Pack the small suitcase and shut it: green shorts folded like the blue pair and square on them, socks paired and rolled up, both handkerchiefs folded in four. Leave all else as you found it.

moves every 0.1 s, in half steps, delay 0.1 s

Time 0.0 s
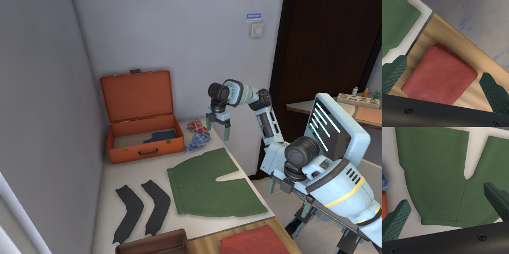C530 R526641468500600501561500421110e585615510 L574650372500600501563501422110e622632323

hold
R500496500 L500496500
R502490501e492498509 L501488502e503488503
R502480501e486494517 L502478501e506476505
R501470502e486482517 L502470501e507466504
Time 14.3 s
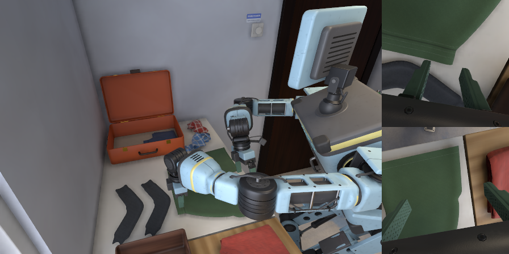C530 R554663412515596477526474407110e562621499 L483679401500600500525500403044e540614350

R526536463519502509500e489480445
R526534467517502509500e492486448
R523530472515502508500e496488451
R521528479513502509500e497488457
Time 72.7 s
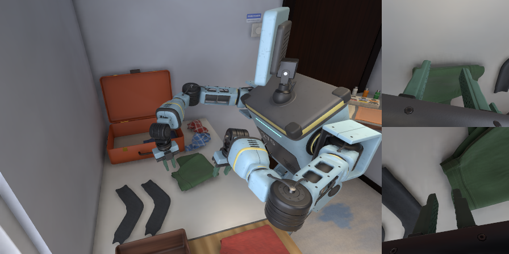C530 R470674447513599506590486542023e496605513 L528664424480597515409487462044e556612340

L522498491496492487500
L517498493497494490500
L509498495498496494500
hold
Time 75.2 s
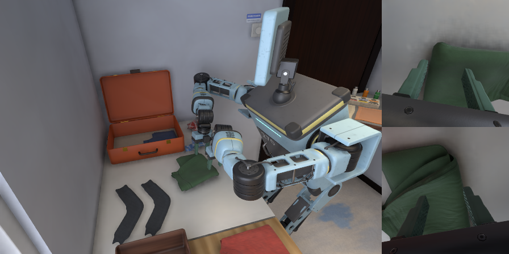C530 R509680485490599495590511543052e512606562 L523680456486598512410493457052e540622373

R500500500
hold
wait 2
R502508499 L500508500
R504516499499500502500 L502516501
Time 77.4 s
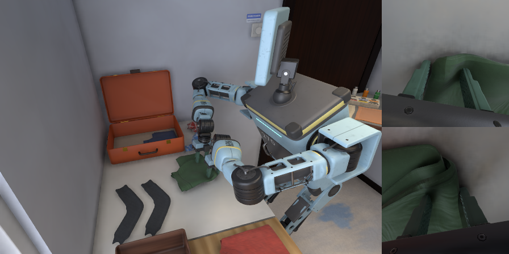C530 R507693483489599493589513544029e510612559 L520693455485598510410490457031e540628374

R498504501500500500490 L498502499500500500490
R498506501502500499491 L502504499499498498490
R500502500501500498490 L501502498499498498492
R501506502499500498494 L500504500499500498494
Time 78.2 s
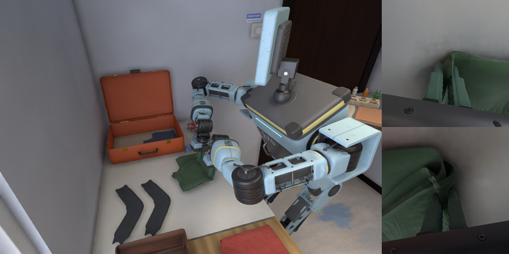C530 R506692482488599493589513543008e510612559 L519693455484598510411490456009e540628374

hold
hold
hold
R496492501 L499488496
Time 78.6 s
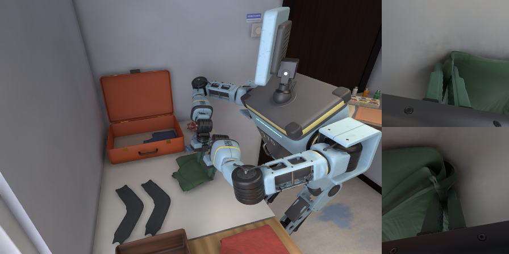C530 R506692482489599492589513544008e510612559 L519693455484598510411490456009e540628374

R494474500500500500500 L494470495498500501500
R488456495499500502500 L488454493495500504500
R483442493497500503500 L483444493495500504500
R480436489497500503500 L481438491495500506500
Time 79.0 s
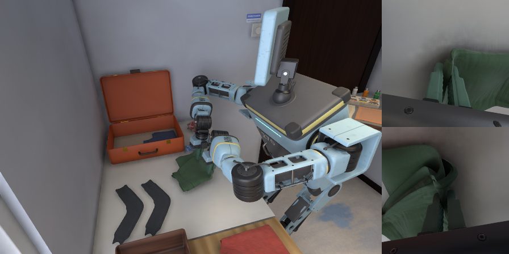C530 R504684481488599491589515543007e511608561 L517684454482598508411487457009e540622374

R478438488 L478438490495500506500
R476440489497500503500e504470499 L478440488495500504500e499456496
R473440487497498503500e504468499 L478440488497498503500e499456498
R473440485497496503500 L476442489497496505500
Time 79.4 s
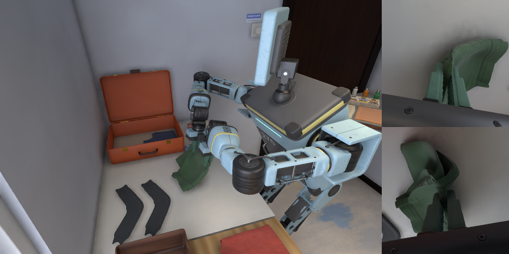C530 R498670479486598489588518544007e512602561 L512671451479598505411483457009e539614373

R472442483499494502500 L473444485497494505500
R468444485499494502500 L473444485499494502500
R466446483497496503500 L472446483499494502500
R465446481497496505500 L470446484497494505500
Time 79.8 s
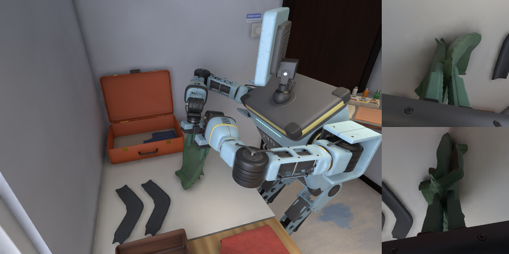C530 R492658475484598487586520547007e511598559 L505659448476597503414480453009e540607373

R464446479499494504500 L470448484
R464448479499494502500e494474481 L472448483499496502500
R464448479499494502500e494476481 L471448482499494502500
R466448479497494505500e495474478 L471446482497492505500
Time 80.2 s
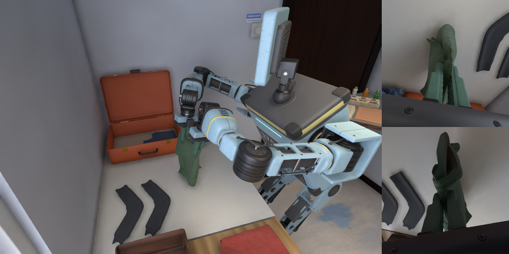C530 R484647471483597485583523550007e510593554 L499647445474596501416477450009e541601373

R466450477499492502500e493480477 L473450481497492503500
R465448475499490502500e492480473 L476448482499490502500
R467450474499490502500 L477450480501488502500
R468450472499488502500 L477450478501488502500
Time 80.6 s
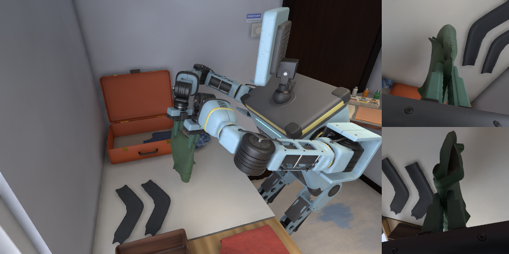C530 R476636465482597483579525555007e508589549 L493636440472596497421475444009e542595373

R468452472500488500500 L478452477500488500500
R467450468500488500500 L478450477498488501500e508468506
R469452468499488502500 L478454477498488501500e509466508
R469452466499486502500 L480454475498486501500e508472506
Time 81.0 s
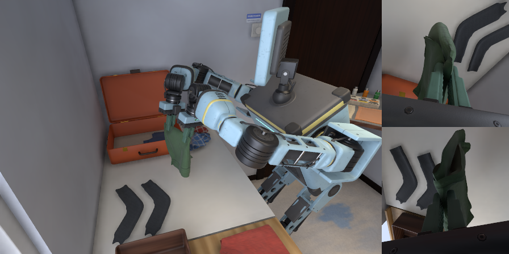C530 R469625459483597481574525562007e506585540 L488626436472596495426475438009e543589374

R469456468499488502500 L482456474499486502500
R475466472500490500500 L485464479501490502500
R483474480500492500500 L489474485500492500500
R491486490 L494486494
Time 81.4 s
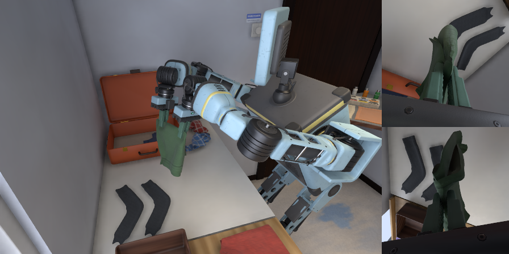C530 R464618453485597479569525568007e504582532 L485618431472596492431474432009e544585375

hold
hold
hold
hold
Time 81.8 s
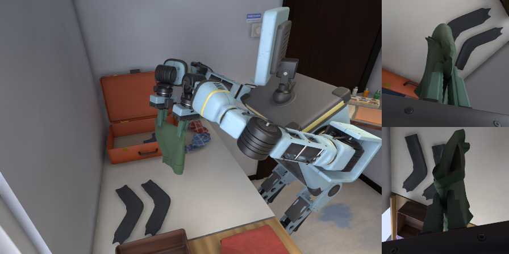C530 R463617452484597479568526568007e504582532 L485618431472596492431474432009e544585376

R500500500
hold
hold
hold
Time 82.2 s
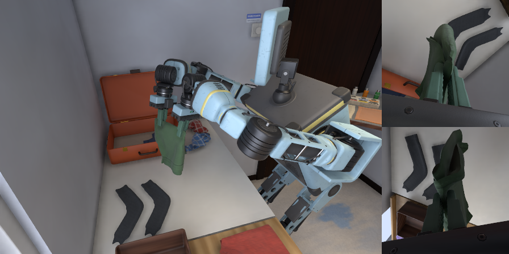C530 R463617452484597479568526568007e504582532 L485618431472596492431474432009e544585376

hold
hold
hold
hold
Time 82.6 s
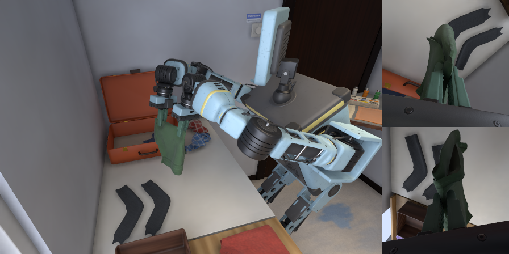C530 R463617452484597479568526568007e504582532 L485618431472596492431474432009e544585376

hold
hold
B501500497
B504499487
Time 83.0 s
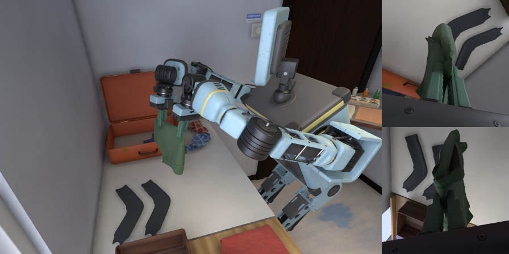C530 R463617453484597479569526568007e504582532 L485618431472596492431474432009e544585376

B507498474
B511497460
B515496449
L500500500 B518495439
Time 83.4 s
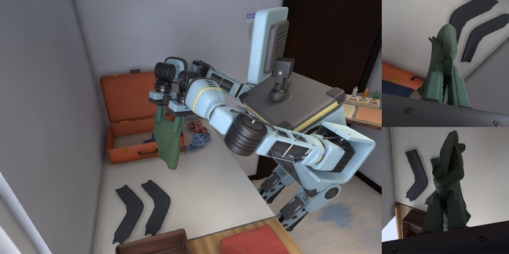C530 R459617469482597481576526560007e508582544 L478618446471596495424474440009e530585384

B520495432
B522494426
B522494425
B521494427
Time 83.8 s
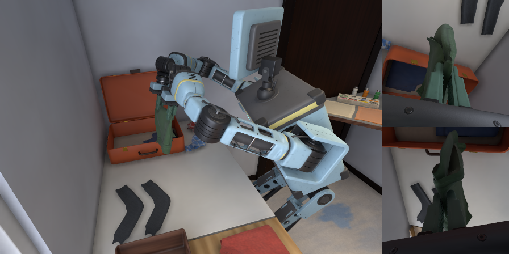C530 R455617502478597485587526543007e520582564 L469618475471596501413474457009e507585404

B520494429
B519495436
B516496445
B513497455
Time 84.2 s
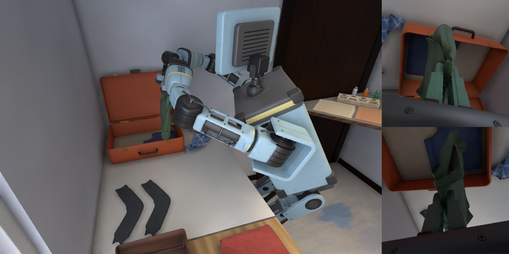C530 R459617533476597490593526525007e534582581 L466618503472596506407474475008e490585426

B509498468
B506499481
hold
hold
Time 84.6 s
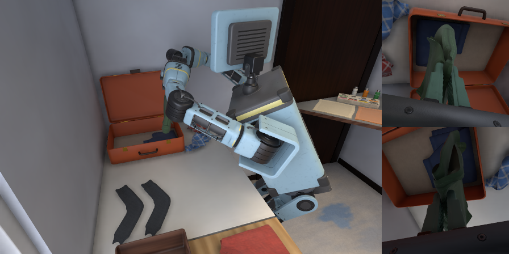C530 R461617543475597491595526519007e539582586 L467618513472596508405474481008e485585434

hold
hold
hold
hold
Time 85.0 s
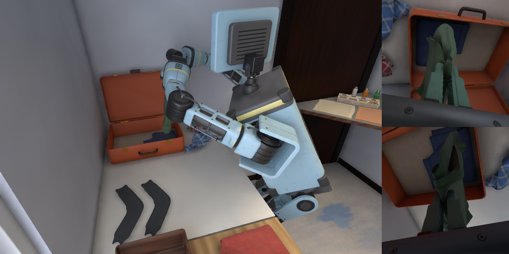C530 R461617542475597491595526519007e539582586 L467618512472596509405474481008e486585433

hold
hold
hold
hold
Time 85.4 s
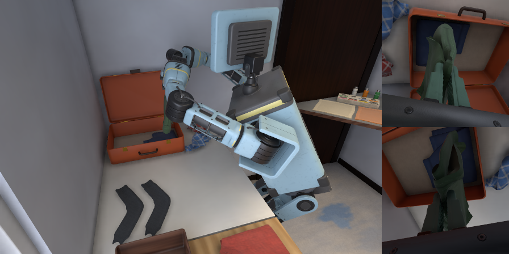C530 R461617542475597491595526519007e539582586 L467618512472596509405474481008e486585434

hold
hold
hold
hold
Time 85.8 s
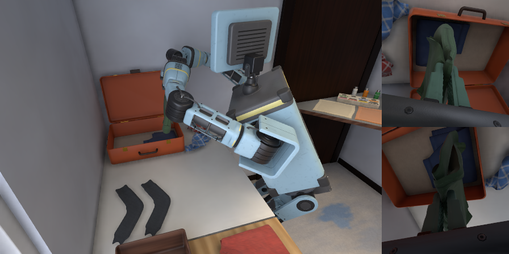C530 R461617542475597491595526519007e539582586 L467618512472596509405474481008e486585434

hold
hold
hold
hold
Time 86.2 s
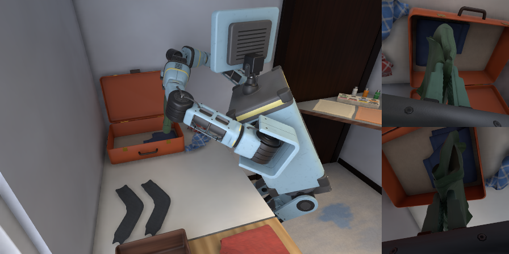C530 R461617542475597491595526519007e539582586 L467618512472596509405474481008e486585434

hold
hold
hold
hold
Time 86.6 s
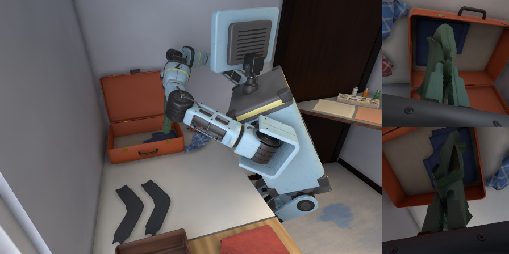C530 R461617542475597491595526519007e539582586 L467618512472596509405474481008e486585434

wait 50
R485500498499500502500 L485500498499500502500
R466500498500498506500 L470500497498498507500
R451504496499498509500 L455504497499498509500
R442508495497498511500 L446506495499498511500
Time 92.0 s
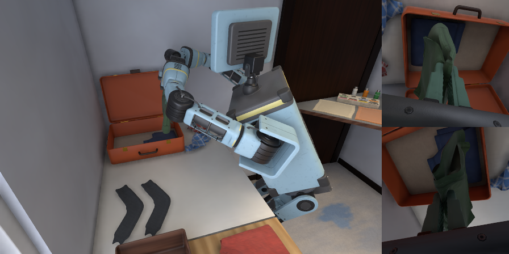C530 R455617542472595490593529520007e536583583 L461618512468595507407470480008e486585434

R438510494497498511500 L442510495497496511500
R438512494497496511500 L441512493497496511500
R438516494498496513500e472510475 L441516493497496511500
R439518493498498513500e474512477 L441518493498498513500
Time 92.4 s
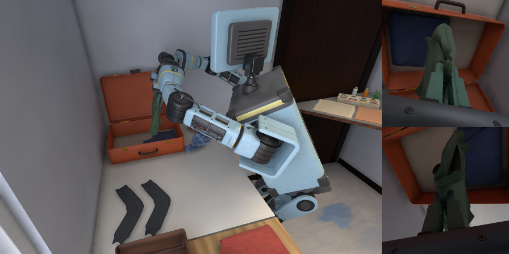C530 R441620540465593487590537522007e529586578 L448621511461592505410463478008e485587435

R441518493498498513500e474514477 L443518492498498513500
R441520491498498513500 L445520490498496513500
R443524490498498513500 L445524492497498511500
R445528492497500511500 L445528492497500511500
